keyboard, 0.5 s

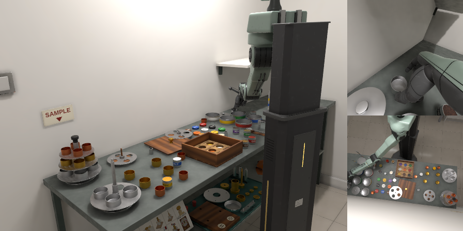R 470 604 2193, -27 92 28, 51 -10 85, 51, tips 19 8 149, 19 104 150, 8 52 89, -14 48 79. Camera 657, -1 28 96, 100 4 0

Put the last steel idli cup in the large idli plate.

> a8 f20 w3 x7 thumb 0 7 0 index 0 -2 0
